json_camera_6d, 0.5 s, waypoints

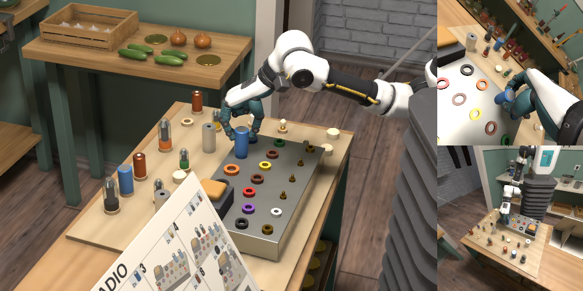R 51 -27 1466, 0 85 53, -99 -7 12, 24, tips 14 26 124, 24 66 126, 6 65 125, -10 41 57, -22 41 51. Base. Camera 882, 0 -85 -53
{"arm": {"position": [0.051, -0.027, 1.466], "rotation": [-0.144, 0.520, -0.842, -0.990, -0.074, 0.124], "gripper": 0.024, "thumb": [0.014, 0.026, 0.124], "index": [0.024, 0.066, 0.126], "middle": [0.006, 0.065, 0.125], "ring": [-0.010, 0.041, 0.057], "little": [-0.022, 0.041, 0.051]}, "base": [0.000, 0.000, 0.000]}

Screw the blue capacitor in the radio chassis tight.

{"arm": {"position": [0.050, -0.027, 1.465], "rotation": [-0.953, 0.164, -0.256, -0.303, -0.502, 0.810], "gripper": 0.009, "thumb": [0.017, 0.042, 0.120], "index": [0.023, 0.057, 0.123], "middle": [0.005, 0.058, 0.123], "ring": [-0.010, 0.042, 0.056], "little": [-0.022, 0.042, 0.050]}, "base": [0.000, 0.000, 0.000]}
